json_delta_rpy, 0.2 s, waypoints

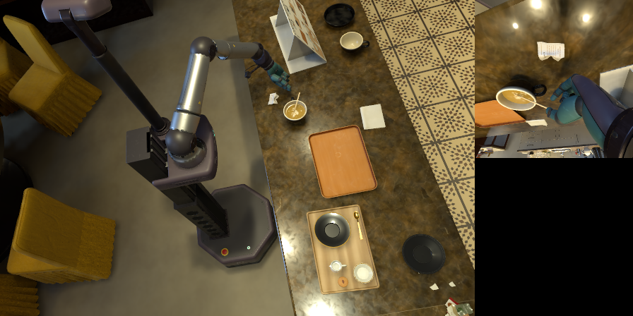R 509 332 95, 62 -74 -27, -1 34 -94, 8, tips 15 30 124, 16 63 125, 6 44 74, -10 40 66, -22 39 59. Base. Camera 440 -691 1532, -14 44 -89, 97 -13 -21

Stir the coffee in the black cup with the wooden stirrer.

{"arm": {"position": {"x": 0.2, "y": -0.1, "z": 0.1}, "rotation": {"roll": 0.1, "pitch": 0.0, "yaw": 0.0}, "thumb": {"thumb_x": -0.1, "thumb_y": -0.2, "thumb_z": 0.0}, "index": {"index_x": -0.1, "index_y": 0.4, "index_z": 0.0}, "middle": {"middle_x": 0.0, "middle_y": -0.1, "middle_z": 0.0}, "ring": {"ring_x": 0.0, "ring_y": 0.1, "ring_z": -0.4}, "little": {"little_x": 0.2, "little_y": 0.0, "little_z": 0.0}}, "base": {"forward": 0.0, "left": -0.1, "turn_left": 0.0}}
